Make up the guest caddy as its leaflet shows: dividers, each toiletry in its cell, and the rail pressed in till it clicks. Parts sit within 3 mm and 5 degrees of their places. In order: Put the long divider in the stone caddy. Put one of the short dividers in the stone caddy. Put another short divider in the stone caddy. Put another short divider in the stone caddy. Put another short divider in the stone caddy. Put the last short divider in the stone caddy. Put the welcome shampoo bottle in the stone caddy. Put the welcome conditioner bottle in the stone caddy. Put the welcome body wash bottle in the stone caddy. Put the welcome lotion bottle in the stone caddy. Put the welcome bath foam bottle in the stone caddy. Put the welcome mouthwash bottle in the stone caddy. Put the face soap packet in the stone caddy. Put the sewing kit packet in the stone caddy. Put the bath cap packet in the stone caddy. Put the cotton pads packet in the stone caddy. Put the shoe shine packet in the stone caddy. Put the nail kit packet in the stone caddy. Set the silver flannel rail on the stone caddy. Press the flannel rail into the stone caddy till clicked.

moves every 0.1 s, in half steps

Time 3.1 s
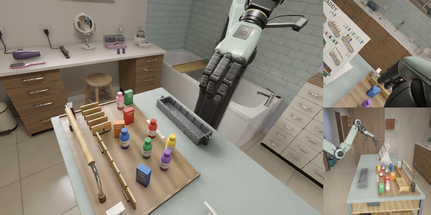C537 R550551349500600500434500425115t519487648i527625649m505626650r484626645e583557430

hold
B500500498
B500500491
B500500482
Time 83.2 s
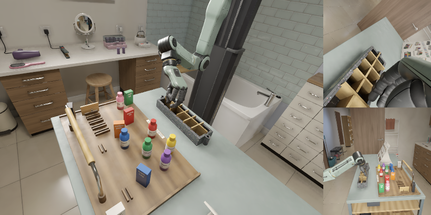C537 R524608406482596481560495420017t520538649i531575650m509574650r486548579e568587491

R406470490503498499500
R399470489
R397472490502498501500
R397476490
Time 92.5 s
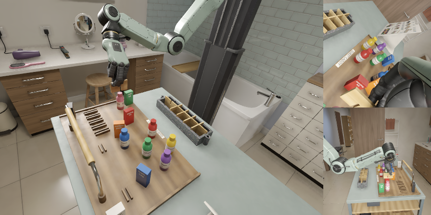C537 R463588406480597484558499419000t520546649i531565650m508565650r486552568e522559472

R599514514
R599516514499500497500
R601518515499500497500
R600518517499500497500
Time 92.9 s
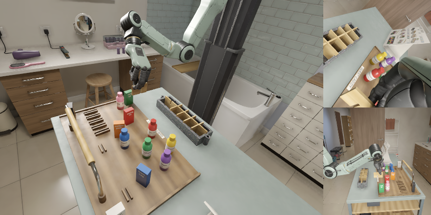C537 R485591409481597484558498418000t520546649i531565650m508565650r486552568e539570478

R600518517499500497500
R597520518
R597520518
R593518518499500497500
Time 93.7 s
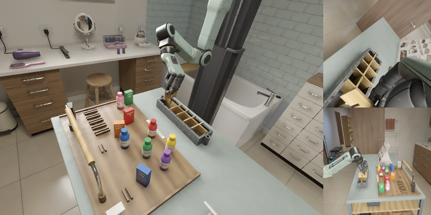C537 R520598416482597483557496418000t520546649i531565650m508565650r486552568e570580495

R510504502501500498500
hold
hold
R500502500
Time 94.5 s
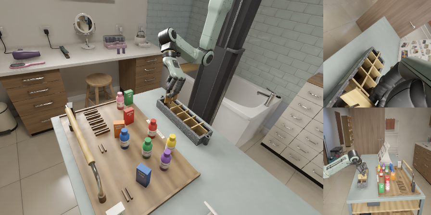C537 R521602417479596481557496418000t520546649i531565650m508565650r486552568e575580498

R502516501496500505500
R500512500
R504508502
R505504502
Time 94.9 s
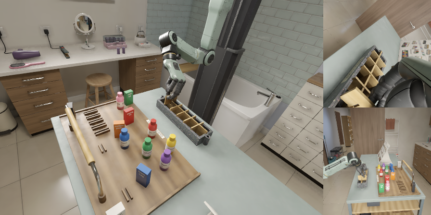C537 R522605417478595479557495418000t520546649i530565650m508565650r486552568e577580500

R498506499505500494500
R492508494509500489500t502514496m500495498
R494506495507500490500
R496502498
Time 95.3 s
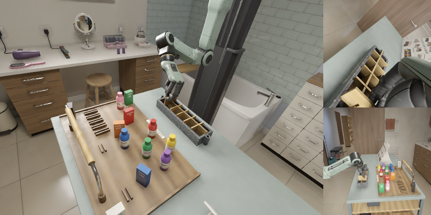C537 R521607416483597483557496418000t520546649i531565650m509565650r486552568e574580497

hold
hold
hold
hold
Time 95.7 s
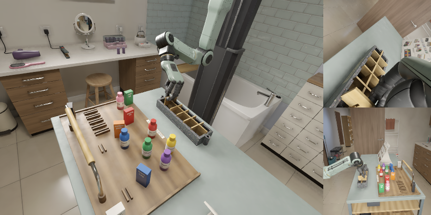C537 R521607416483597483557496418000t520546649i531565650m509565650r486552568e574580497

R498506499500502500500
R498512499497502501500
R500516500
R502516501
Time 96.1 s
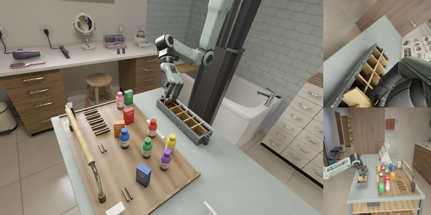C537 R521609416483597482556495418000t520546649i531565650m509566650r486552568e575580498

R500510500
hold
hold
hold
hold
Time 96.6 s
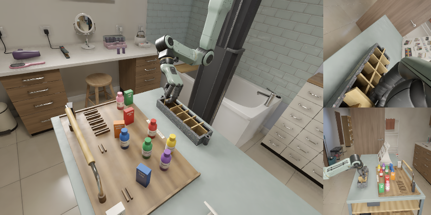C537 R521610416483597482556495418000t520546649i531565650m509566650r486552568e575580498

R500512500
R500524500
R502522501
R500512500
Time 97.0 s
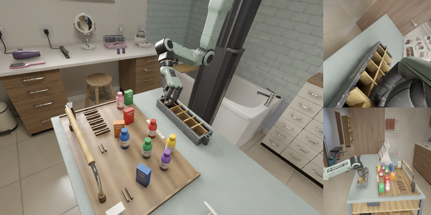C537 R521614416483597482556495418000t520546649i531565650m509566650r486552568e576580499

R500504500
hold
R500502500
hold
Rt501510497i499495498m499495498
Rt500503499i500498499m500498499
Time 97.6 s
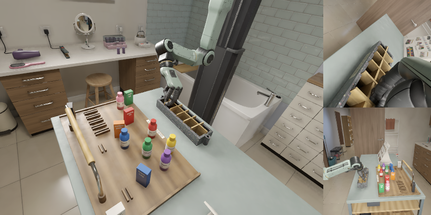C537 R521614416483597482556495418000t520546649i531565650m508565650r486552568e576580499

Rt500499500i500501500m500501500
hold
Ri500501500m500501500
R500502500t500499500i500501500m500502500
Rt500497500i500503500m500504501
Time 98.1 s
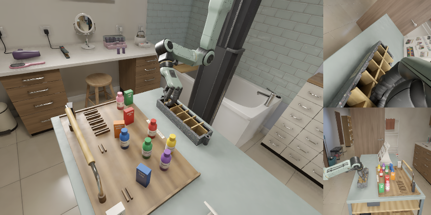C537 R521614416483597482556495418004t520544649i531566650m508566650r486552568e576580499

Rt500494499i500508499m500509500r500498503
Rt500494499i500511499m500511500r500497507
Rt500497499i500510499m500510500r500497508
Rt500499500m500506500r500499507
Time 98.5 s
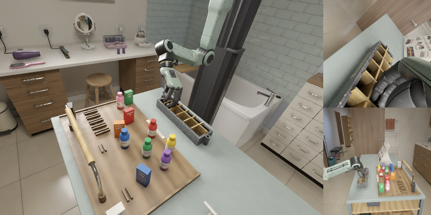C537 R521615416483597482556495418020t519538648i531576649m508576649r486549574e576580499

Rr500499505
Ri500498501m500500501
Ri500496501m500496500r500500502
hold
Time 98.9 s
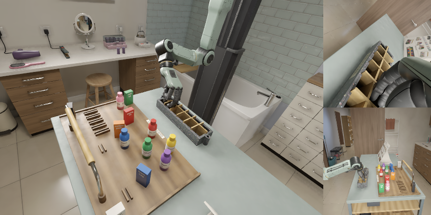C537 R521615416483597482556495418020t519538648i531576650m508577650r486548579e576580499

Rm500496500
Ri500499500
Ri500499500
hold
Rm500499500
hold
R500498500
R500486500
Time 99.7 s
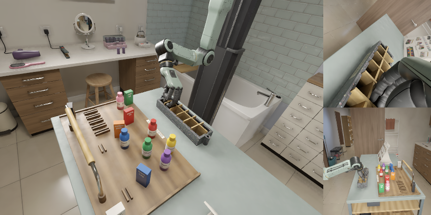C537 R521614416483597482556495418017t519538648i530574650m508574650r486549580e576580499

R500472500
R500466500m500501500
R498468499
R498482499
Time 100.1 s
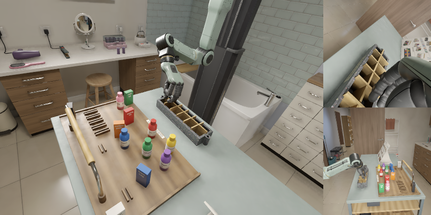C537 R521609416483597482556495418017t520538648i531574650m508574650r486549580e575580498

hold
hold
hold
Rt500495502i500508502m499496497
Rt499480503i497524503m498483483
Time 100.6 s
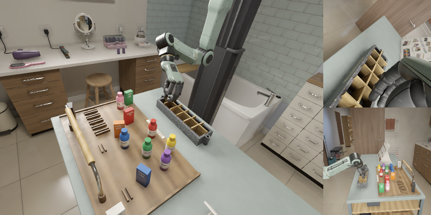C537 R521607416483597482556495418022t519535650i531579651m508572648r486549580e574580498

Rt500463501i496539501m499476461
Rt500458498i492539497m500486452
Rt501468496i493527495m501497462
Ri494512497m501501480
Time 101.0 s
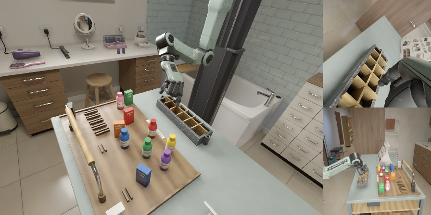C537 R521607416483597482556495418079t520490648i522623649m507553595r486549580e574580498

Rm501500492
Ri498501500
R501498498t500501500i499499500
R499496493t500505501i500496501
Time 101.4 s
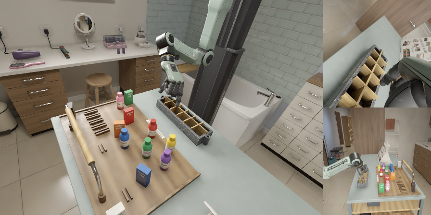C537 R521607416483597482556495418081t520488648i520624649m508553590r486549580e574580498

R495494482t500508501i500493501
R492492470500502500500t500510501i500490501
R488490459501504498500t500511500i500490500
R486490449502508496500t500511500i500490500
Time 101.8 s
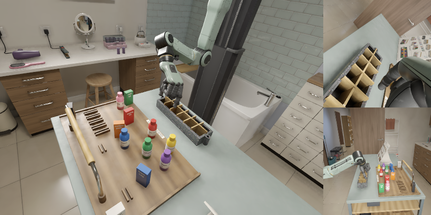C537 R519605410483597483555495417065t520499649i520612650m508553590r486549580e570580494

R484488444503510497500t499511500i499490500
R484486440503512497500t499510500i499490500
R484486440502514496500t500511500i500490500
R484486440502516496500t500510500i500489500
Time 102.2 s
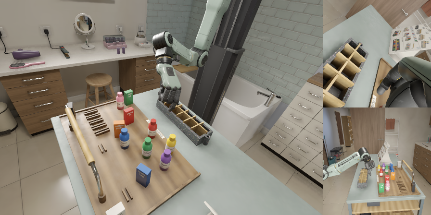C537 R515602395485598488546496411042t519514649i519598650m508553590r486549580e562578485

R484486440502516495500t500510500i500489500
R484486440502516495500t500509500i500489500
R484484440502518495500t500509500i500494500
R483482442502520495500t500508500i500495500
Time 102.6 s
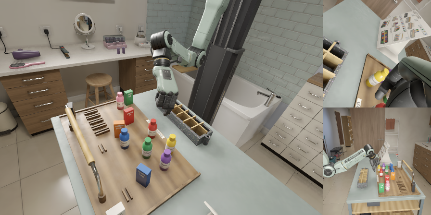C537 R512600383488599492535497406027t519524649i519587650m508553590r486549580e556575475

R481482441502520495500t500503500i500496500
R481484441502518495500t500503500
R481488441502518495500t501502499i501496499m500500499
R478494442501520494500t500501500i500499500m499500500
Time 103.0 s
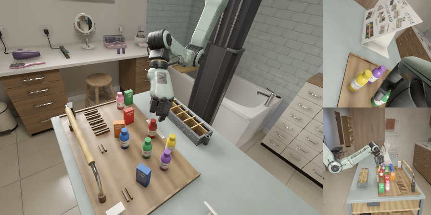C537 R508596368493600497518499402019t520529648i520582650m508553589r486549580e550570464

R478498442501520494500t500502500i500497500
R478500442501518494500t500506499i500494499m500500498r500500498
R478502442500516496500t500501500i499500500m501500500r500499500
R480502443500514496500t500499500i500502500m500500501r500500501
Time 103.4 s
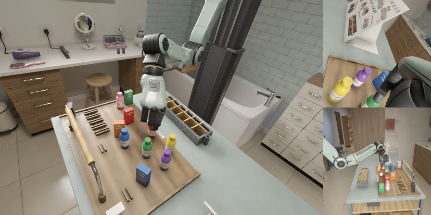C537 R503596357497600500506500400014t520533648i520579649m508552588r486548579e545564454

R481502445499512497500r500500501
R483504455499510497500
R488504464498506499500
R490504473498504499500
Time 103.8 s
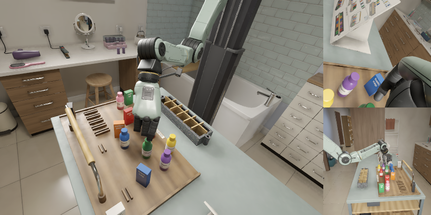C537 R500597346500600500499500400018t519530648i520582650m508552590r486548580e542558447

R493504481498504499500
hold
hold
hold
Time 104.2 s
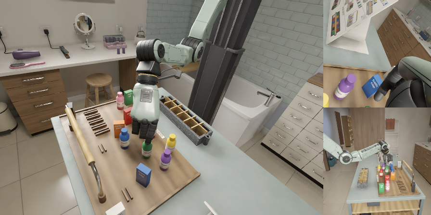C537 R499598344500600500497500400018t519530648i520582650m508552590r486548580e541556445

hold
hold
hold
R499502502
hold
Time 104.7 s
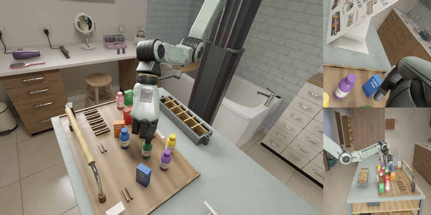C537 R499598344500600500497500400018t519530648i520582650m508552590r486548580e541557445

R500500500
hold
R500502500
R500512500
R501522498
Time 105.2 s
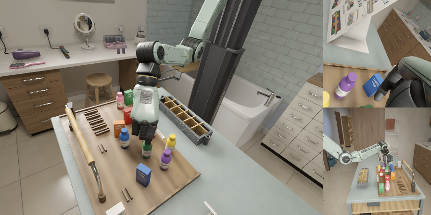C537 R499600344500600500497500400018t519530648i520582650m508552590r486548580e541557445

R501528498
R500526500
R502520501
R500510500
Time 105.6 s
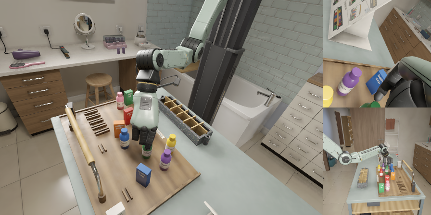C537 R499605344500600500497500400018t519530648i520582650m508552590r486548580e542557446

R500504500
hold
R500500500
hold
Rt500502500
Rt500505500i500496500
hold
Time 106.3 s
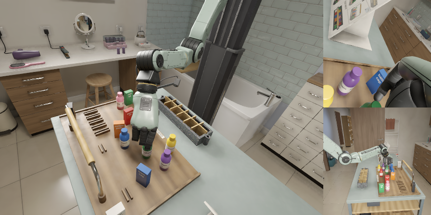C537 R499605344500600500497500400014t519533648i520581650m508552590r486548580e542557446

Rt500504500
Rt500503500i500496500
Rt500503500i500496500
Rt500503500i500496500
Rt500499500i500498500
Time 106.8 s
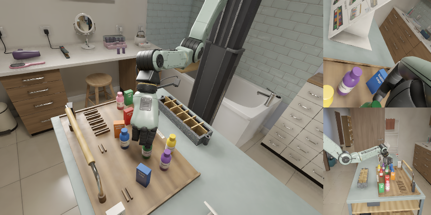C537 R499605344500600500497500400009t520536649i521577650m508552590r486548580e542557446

Rt500502499i500497499m500500499
Rt500507498i501494498m500500497r500500497
Rt501511497i501492497m500500496r500500496
Rt501510498i501492498m500500496
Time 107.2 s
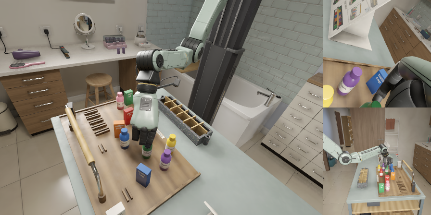C537 R499605344500600500497500400007t520537648i521575649m508553587r486548577e542557446

Rm500500496r500500497
Rm500500496r500500497
Rm500500496r500500497
R500498500m500500496r500501497
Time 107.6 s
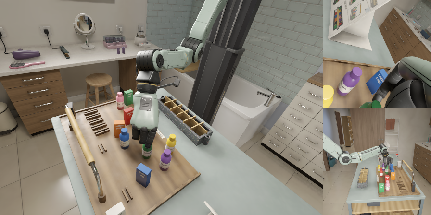C537 R499605344500600500497500400007t520538648i521575650m508553583r486549574e542557446

R501490503m500500496r500501497
R505480509
R515474525m500500497r500501497
R527470541
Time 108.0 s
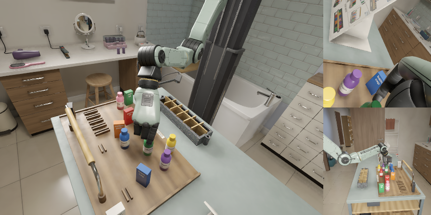C537 R501601346500600499497499400007t520538648i521575650m508553578r486550570e543559448

R540466556500502500500m500501498r500501498
R552464564500504500500
R566466563500504500500r500501499
R575468556500504500500
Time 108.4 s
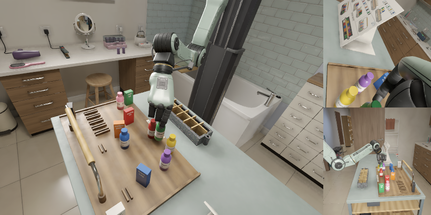C537 R512594359499600498495498400007t520538648i521575650m508554576r486551568e552568459

R585474541501504498500
R592480529503504497500
R596486520
R599490514
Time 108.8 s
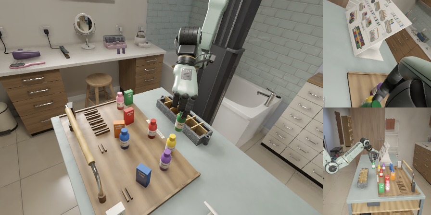C537 R532589367499600498492498400007t520538648i521575650m508554576r486551568e562573467

R594494516503500499500
R582496518
R561498515
R540504514
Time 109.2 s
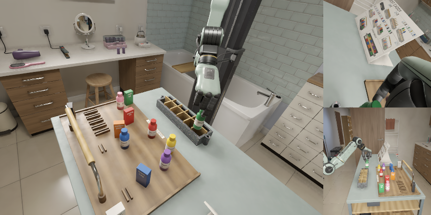C537 R550588370499600499492499400007t520538648i521575650m508554576r486551568e569576472

R521504507
R505502502501500498500
hold
hold
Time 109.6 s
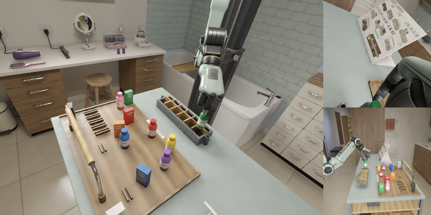C537 R553588371500600499491499400007t520538648i521575650m508554576r486551568e570576473

R498516499
R498534499499500497500
R500542500
R501544503
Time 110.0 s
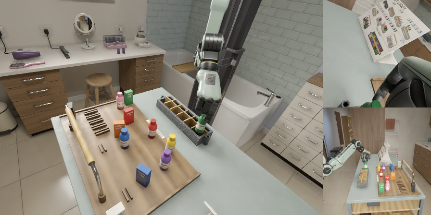C537 R552595371501600499491499400007t520538648i521575650m508554576r486551568e570577476

R501544503
R502544501
R502534501
R500520500
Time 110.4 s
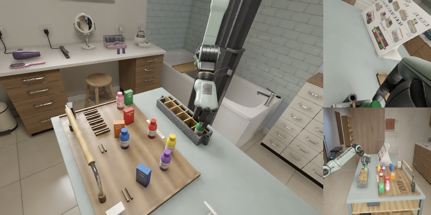C537 R553604372501600499491500400007t520538648i521575650m508554576r486551568e571578480

R500508500
hold
R500502500
hold
Rt500506498i501493498
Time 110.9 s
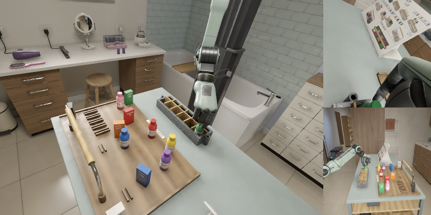C537 R553605371501600499491499400007t520538648i521575650m508554576r486551568e571578480

Rt500502500i500498500
Rt500499500i500501500
hold
Rt500499500i500501500
Ri500501500
Rt500497500i499503500
Rt500494500i499505500m500499503r500499503
